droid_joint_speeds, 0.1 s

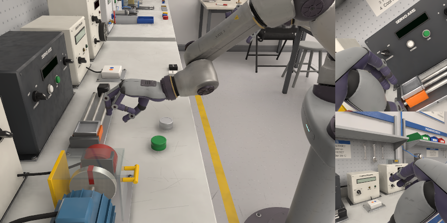R joints -55 16 137 67 -71 -6, 420 -42 1070, 73 34 -59, 67 -54 52, 106, tips 16 -12 136, 28 115 137, 5 116 138, -18 116 134. L joints 7 38 95 28 -33 -37, 695 392 906, 54 13 -83, -78 -29 -56, 33, tips 17 -27 137, 25 -76 138, 5 -76 138, -11 -31 88. Camera 381 1009 1298, 24 -84 -49, -96 -28 2

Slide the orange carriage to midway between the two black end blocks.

[0.00, 0.00, 0.00, 0.00, 0.00, 0.00, 0.00, 0.000, 0.000, 0.000, 0.000, 0.000, 0.000, 0.000, 0.000, 0.000, 0.000, 0.000, 0.000, 0.03, 0.17, -0.27, -0.06, 0.12, -0.20, 0.69, 0.000, 0.000, 0.000, 0.000, 0.000, 0.000, 0.000, 0.000, 0.000, 0.000, 0.000, 0.000]
